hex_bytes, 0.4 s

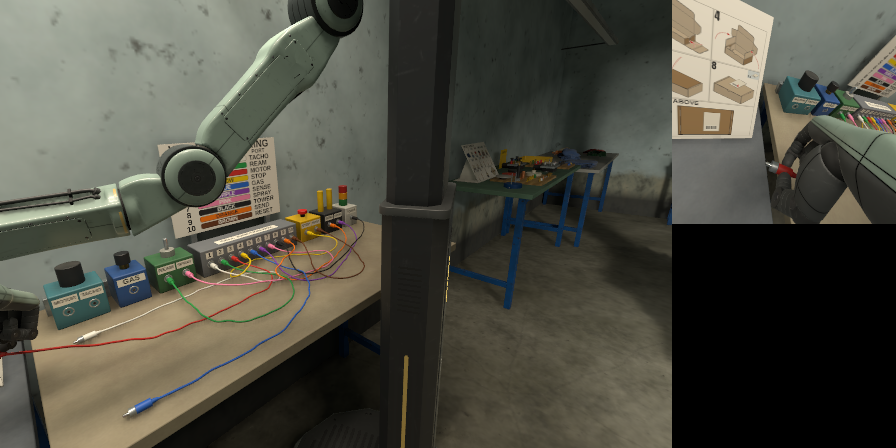R -596 373 456, -9 98 -15, -16 14 98, 0, tips 22 41 128, 25 68 130, 8 54 76, -14 51 68. Base. Camera 458, -1 30 95, 100 3 0

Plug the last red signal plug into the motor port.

787A308959458D3D6CFFF800800800800800800800800800800800800800800800
